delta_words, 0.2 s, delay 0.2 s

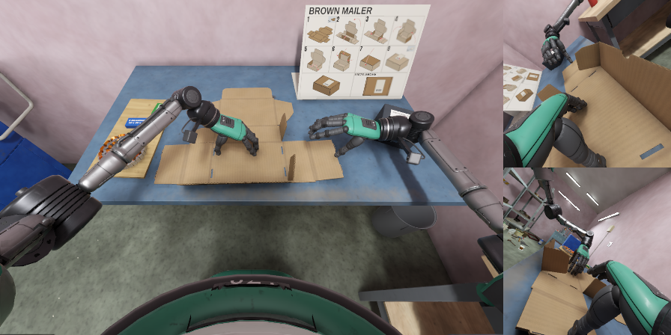R 219 451 383, -62 78 9, -77 -63 12, 96, tips 14 -15 122, 21 104 125, 4 106 125, -12 107 122, -28 103 103. L -49 500 394, 3 100 1, -100 3 0, 96, tips 16 10 122, 21 -104 125, 4 -106 125, -12 -106 122, -28 -105 102. Base. Head 0 52. Camera 1335, 0 83 56, 100 0 0

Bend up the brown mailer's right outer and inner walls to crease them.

R left 14 up 20 away 1 tipleft 1 close 4t505513505i500502500m500500500l500501499 L left 3 down 15 near 3 tipnear 1 tipleft 2t501498500i500498500m501504501l500500500 B500500500
